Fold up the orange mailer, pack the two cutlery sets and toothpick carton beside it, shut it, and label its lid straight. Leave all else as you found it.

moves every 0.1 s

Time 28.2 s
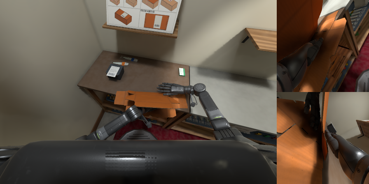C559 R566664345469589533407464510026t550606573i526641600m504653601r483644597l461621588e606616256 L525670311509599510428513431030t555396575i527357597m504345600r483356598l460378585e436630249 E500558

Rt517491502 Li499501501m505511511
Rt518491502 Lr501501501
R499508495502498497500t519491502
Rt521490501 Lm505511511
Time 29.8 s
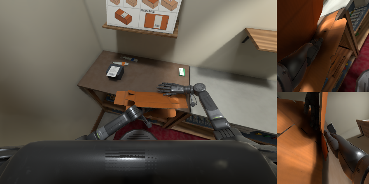C559 R566663345469589533407464510027t553605574i526641600m504653601r483644597l461621587e606616256 L525670311509599510428513432029t555396575i526358597m504346601r483356598l460378585e436630249 E500558

R500505500499498499500t523487501
R502499511493499503500
R506494526492499505500 Lm505514513
R510491540t515490500 Li499501502m503514514r500499500
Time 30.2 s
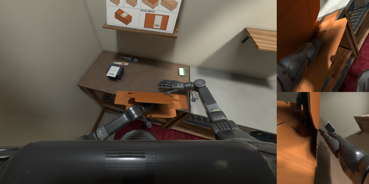C559 R567662352463590524410459513038t572595575i526641600m505653601r483644597l461621587e604614264 L525670311509599510428513432029t555396575i527358598m506346601r483356597l460378585e436630250 E500558

R512494547500502500500t506496499 Lm503515514
R513499547501507499500t499500500
R514506536500507498500t489508500 Li499500500
R514511521500501496500t483510499 Li500499499m502514513r500500499
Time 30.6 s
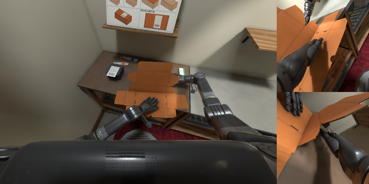C559 R572662368466590526410461519035t569597575i526641600m504653601r483644597l461622587e598608282 L525670310510599510428514432029t555396575i526358598m506346602r483355597l460378585e436630249 E500558

R521509505499497495500t485508500 L499508499
R534502493499499496500t491504500 L500503502i500499499r499500500
R546497487499502496500t496502500 L502499504m502514513
R551495484499504496500 L503496505m501513512r500501501
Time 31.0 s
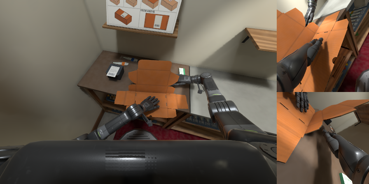C559 R587663365471592525408466519029t556603575i526641600m505653601r483644597l461622587e601603284 L526668312508599508428512432027t555396575i527357597m507351606r482355597l460378585e437630251 E500558

R550494485499504497500l499502497 L502492504m500511510
R549494485499503497500 L500487503m499510508
R548494485499503497500 L496483500m499506505e499498512
R548492485499503496500 L492481498498501501500m498503502e493497508
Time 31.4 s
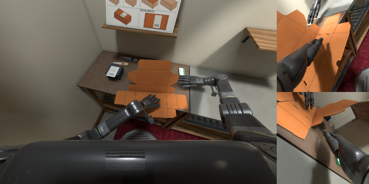C559 R608661358476594525408470524029t556604575i526641600m505653601r483644597l460621587e609599280 L525662312505600506427508432022t555396575i527357597m506361615r482356598l460378585e437629254 E500558

R543490480499503497500 L484485493500503499500m498491493
R535486472499502498500 L474491488501506498500m499489490
R524483464499501498500e528502455 L466497485502507497500m499490491
R516479458 L464499484503507496500m500494494
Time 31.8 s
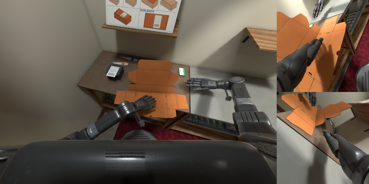C559 R622655346480595525407474527029t556604575i526641600m504653601r483644597l460621587e618597270 L515659308509599507423512438028t555396575i527357597m504349604r482356598l460378585e426627253 E500558

R508478453499502500500 L463500484503507496500
R502479452497504502500 L463500484502508496500
R496482452494505503500 L463500485502508496500
R492484452492507503500 L464500486502507496500
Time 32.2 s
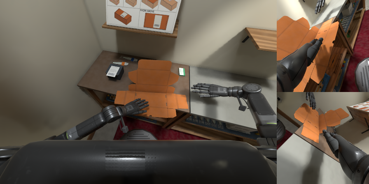C559 R622647327479596521410473534029t556604575i526641600m505653601r483644597l460621587e628595245 L500659302516598510417519447029t555396575i527357597m505347602r482356598l460378585e406619248 E500558

R489484452491508503500 L464500486502507496500
R487484452491508503500 L464500486502507496500
R490488463493506503500e504484461 L472500489502506497500
R494495481 L486500495
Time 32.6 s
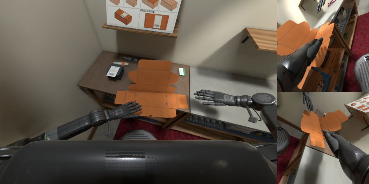C559 R618641310478597513415474545029t556604575i526641600m505653601r483644597l460621587e632588224 L488659297522597512414525456029t555396575i527357597m505347602r482356598l460378585e390606245 E500558

hold
R500501502
hold
hold
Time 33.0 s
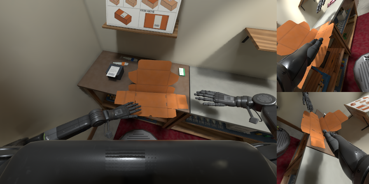C559 R618642309477596513415474545029t556604575i526641600m505653601r483644597l460621587e632588223 L488659297522597511414524456029t555396575i527357597m505347602r482356598l460378585e389605245 E500558

hold
R498500500
hold
hold
R499500501
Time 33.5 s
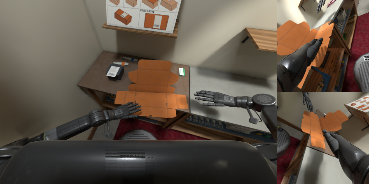C559 R618642309477597513415474545029t556604575i526641600m505653601r483644597l460621587e632588223 L488659297522597511414524456029t555396575i527357597m505347602r482356598l460378585e389605245 E500558

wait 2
Rt503498501i500501499m500500501l500502498
Rt519481511i498493507m500494507r500498502
Rt521453530i496480517m500478517r501491510l502499501
Rt499425543i495470521m499469519r503482516l505492509
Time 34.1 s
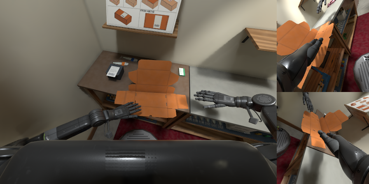C559 R618642309477597513415474545040t574584587i524633608m505644611r483641601l461622586e632588223 L488659297522597511414524456029t555396575i527357597m505347602r482356598l460378585e389605245 E500558

Rt455412538m499464514r504475517l508489511
Rt446432519i499484508m500475507r503479512l508488511
Rt460463503r502484507
Rt484483497r501489504l503495504
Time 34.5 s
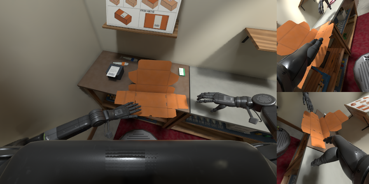C559 R618642309477597513415474545096t525494625i521607624m504608625r487614619l470608599e632588223 L488659297522597511414524456029t555396575i527357597m505347602r482356598l460378585e389605245 E500558

Rt490493498l502497502
R499499502l502497502 L498500501
R497499504 B500500497
R496499507500499500500t499500500 L497500501500499500500 B499500494
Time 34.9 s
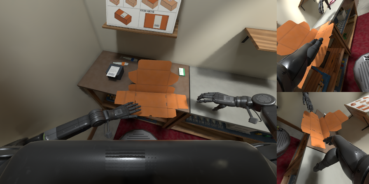C559 R617642310477597513415474545096t515488623i521606624m504607625r488607621l472605602e632588224 L488659297522597511414524456029t555396575i527357597m505347602r482356598l460378585e389605245 E500558

R494499510500498500500 L495500502500498500500 B498500491
R493499513500497500500 L494500501500497500500 B498500489
R491499515500497500500 L493500501500497500500 B497500486
R490499517500497500500 L492500502500497500500 B497500484
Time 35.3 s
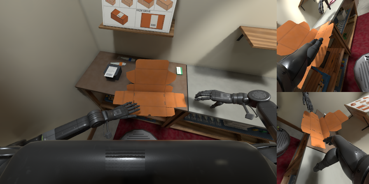C559 R615642314476596512413474542096t515488623i521606624m504607625r488607621l472604602e632589229 L486659297521597512415524453029t555396575i527357597m505347602r482356598l460378585e388604243 E500558

R489499519500497500500 L491500502500496500500 B496501482
R487499521500496499500 L490500502499496500500 B496501480
R485499521500495499500 L489499502500495500500 B496500479
R485499522500495500500 L489500501500495500500 B496500478
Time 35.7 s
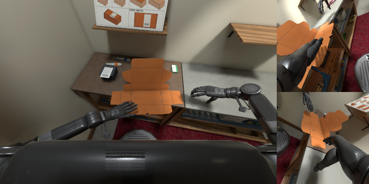C559 R610642322477597510411474537096t515488623i522606624m504607625r488607621l472604602e632591238 L482659297520597513418524448029t555396575i527357597m505347602r482356598l460378585e387603240 E500558

R486500523500496500500 L490500501500495500500 B495501478
R484500523500496500500 L490500501500496500500 B495501477
R483499522500495500500 L489500500500496500500 B496500477
R484499521500495500500 L489499501500495500500 B496500478
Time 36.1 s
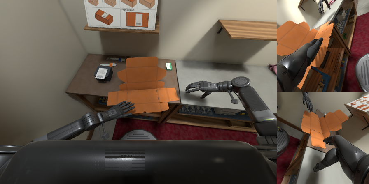C559 R604642331476597508408474531096t515488623i522606624m504607625r488607621l472604602e629595248 L478659298519597515422524443029t555396575i527357597m505347602r482356598l460378585e386601236 E500558

R485499520500496500500 L491500501500495500500 B496501480
R485499518500496500500 L491500501500496500500 B496501481
R486499516500496500500 L491500500500497500500 B496500482
R488499514500497500500 L492499500500497500500 B497500484
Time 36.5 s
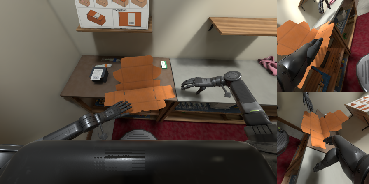C559 R598642338475597507407474525096t515488623i522606624m504607625r488607621l472604602e625597257 L474659298519597516425524438029t555396575i527357597m505347602r482356598l460378585e385600232 E500558

R490500512500498500500 L495499500500497500500 B498500487
R491500511500498500500 L495500501500497500500 B498500489
R493499508 L496500500 B498500492
R496499505 L497500500 B499501495
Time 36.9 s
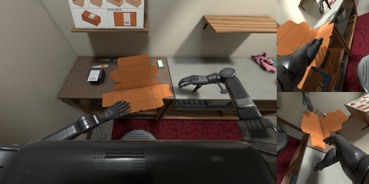C559 R595642342475597506406474522096t515488623i522606624m504607625r488607621l472604602e622598262 L472659297518597516428524435029t555396575i527357597m505347602r482356598l460378585e385599230 E500558

R498499502
hold
hold
R500500501500499500500
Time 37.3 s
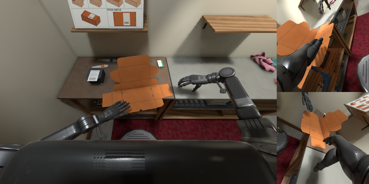C559 R594642343475597506406474523096t515488623i522606624m504607625r488607621l472604602e622598263 L472659297518597516428524435029t555396575i527357597m505347602r482356598l460378585e385599230 E500558

hold
hold
hold
R477500501500497498500 L508503493500499499500
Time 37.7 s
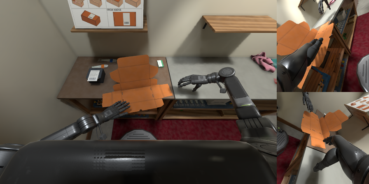C559 R594642343475597506406474522096t515488623i521606624m504607625r488607621l472604602e622598263 L472659297518597516428524435029t555396575i527357597m505347602r482356598l460378585e384599230 E500558

R455501502500494496500 L517506486501497499500
R444502502500492495500 L521507482501496499500
R445501501500492495500 L520507483501496499500
R445501502500492495500 L521507484501496499500
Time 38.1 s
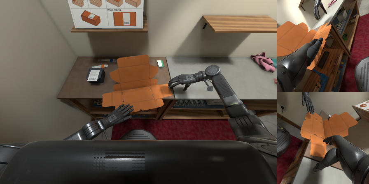C559 R575643344480598503403480512096t515488623i521606624m504607625r488607621l472604602e617602267 L480662291519597518431526432029t555396575i527357597m505347602r482356598l460378585e393606220 E500558

R444501502500492495500 L522508484502496499500
R445501502500492495500 L521508483502497499500
R445501501500492495500 L521508483501497499500
R445501502500492495500 L521508483501496499500
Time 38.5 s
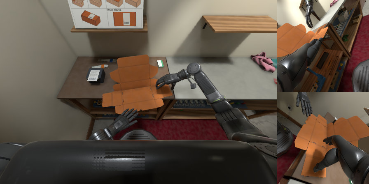C559 R552644344488599501401488501096t515488623i521606624m504607625r488607621l472604602e607605276 L489665284519596521435529429029t555396575i527357597m505347602r482356598l460378585e405612208 E500558

R444501502500492495500 L521509484501496498500
R445502502500493495500 L519513487501497498500
R445502502500493495500 L515517490
R446504502500492495500 L511521495500499500500
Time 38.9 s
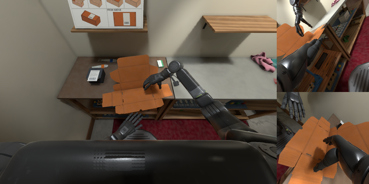C559 R530645345495600500401495490096t515488623i522606624m504607625r488607621l472604602e594607286 L497671278520595524439531427029t555396575i527357597m505347602r482356598l460378585e416614198 E500558

R448507502500492495500 L507524499
R453516503500495497500 L505525502
R460525503500498499500 L503522505
R472530503500499500500 L502515513
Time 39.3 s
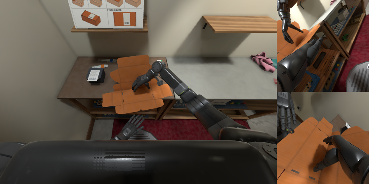C559 R510651346500600499402500482096t515488623i522606624m504607625r488607621l472604602e579607293 L499681278520595523439531427029t555396575i527357597m505347602r482356598l460378585e422616199 E500558

R482528502 L500506521
R491523502 L498501527
R497517501 L498497526
R500510500 L499486517
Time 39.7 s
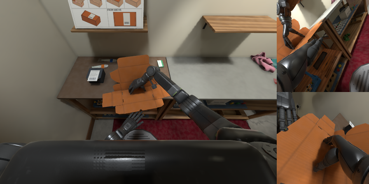C559 R505660347499600500402499482096t515488623i522606624m505606625r488607621l472604602e573609293 L499682288520595524439531427029t555396575i527357597m505347602r482356598l460378585e421621208 E500558

R502509499 L500474506l500500501
Rm498500501 L499466504499500501500
L498464506498500502500l500499499
Rm498501501 L497466513497500503500l500497496
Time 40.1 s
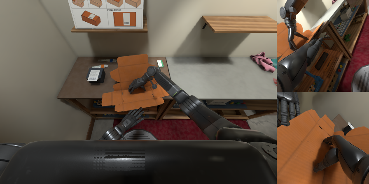C559 R505659347497600501402497482096t515487623i521606624m505606624r488607621l472604602e573609293 L498671290518596522439528426029t555396575i527357597m505347602r483356598l460379588e417620211 E500558

R502512499 L496468519496500503500r500499499l500497496
Rt501502501m497501502 L495473525495500504500l499497496
Ri499500500m497502502 L494478529495500504500l498498497
L493485533496500504500
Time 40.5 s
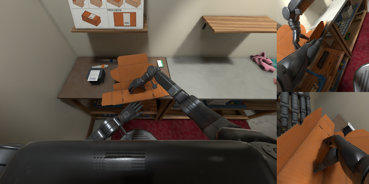C559 R505659348497600501402497482096t514487623i521606624m504606625r488607621l472604602e573609294 L496660298513598515438520424029t555396575i527357597m505347602r484356599l463380589e416623222 E500558

Rt501502501 L493492534496500504500
L494499530497500503500r498497497l496495494
Rt502501500i501500500m501501501 L495504525r496497496l496496494
L495510520r495496495l499498498
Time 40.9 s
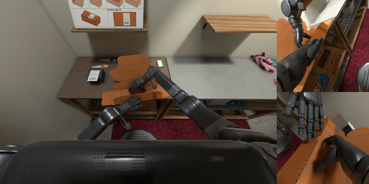C559 R505660347497600501402497482096t515489623i521606624m502607625r488607621l472604602e573609293 L494659308510599511437515424029t555396575i527357597m505347602r486357600l459376583e416625233 E500558

Rt502500500m501500501 L496512517l501501501
Rm502500501 L497511512499499501500r494497497l502502503
L498507508r494499498
Rm503500501 L498505505r493500500
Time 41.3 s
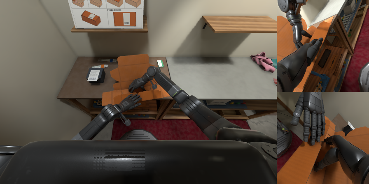C559 R505660348497600501402497482096t515489623i521605625m502607625r488607621l472604602e573609293 L493662313509599512436515424029t555396575i527357597m505347602r485353595l460377585e417625236 E500558

Rt502499500 L498505505
Lr492501500
Rm503500501 Lr492502501
Lr491502501
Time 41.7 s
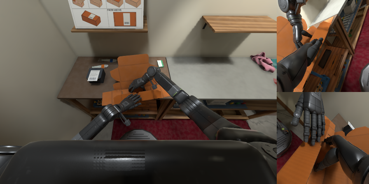C559 R505660348497600501402497482096t515488623i521605625m503607625r488607621l472604602e573609293 L493663313510599513436516425029t555396575i527357597m505347602r485353595l460377585e416625236 E500558

Rm504499501
L498504504r490501501
hold
Lr490502502
Rm504499501 Lr489503503
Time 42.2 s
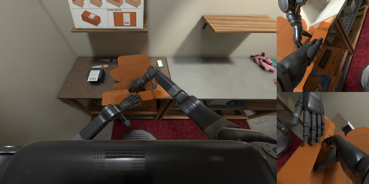C559 R505660348497600501402497483096t515488623i521605625m503607625r488607621l472604602e573609293 L493663313510599513436516425029t555396575i527357597m505347602r484353595l460377585e416625236 E500558

Lr489503502
Lr489502501
hold
Lr489504503
Rt502499500m504498501
Lr489505504
hold
Rm504498501
Lr489505504
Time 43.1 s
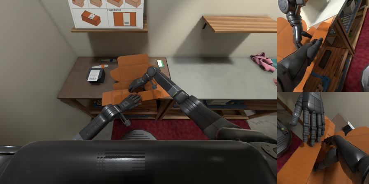C559 R505660348497600501402498483096t515488623i521605625m504607625r488607621l472604602e573609293 L494663313510599513435517426029t555396575i527357597m505347602r482354596l460377585e416625236 E500558

Rm504498501
hold
Lr489505505
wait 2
Rm503497502 L497499498
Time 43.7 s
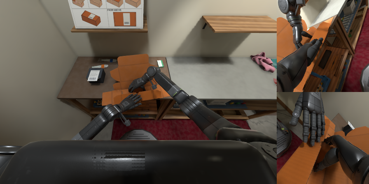C559 R505660348497600501402498483096t515488623i521605625m505607625r488607621l472604602e573609293 L494663313510599513435517426029t555396575i527357597m505347602r482355597l460377585e416625236 E500558

L497488489
L495479479r492505504
L491474471r497504503
L485473467r500502502
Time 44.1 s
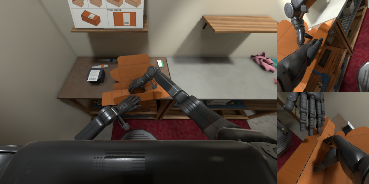C559 R505660347497600501402497483096t516487623i521605625m505607625r488607621l472604602e573609292 L492655305509599512436515424029t555396575i527357597m505347602r473360602l460377585e414623230 E500558

Rt501500500m502497501 L479474467r501500500
L478479472495499499500r504497497
Rm501497501 L480487479488498497500r507495496
Rt501500500 L483492486483497495500r507496496
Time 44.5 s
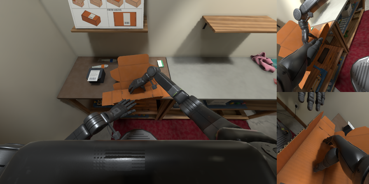C559 R505660348497600501402497483096t515487623i521605625m505607625r488607621l472604602e573609293 L483646293511599505438510422029t555396575i527357597m505347602r478357599l460377585e404616224 E500558

L484493489482497495500
Rt501501500 L484493491482497495500
L483493491481496495500r501501500
L483492491481496495500r500501500
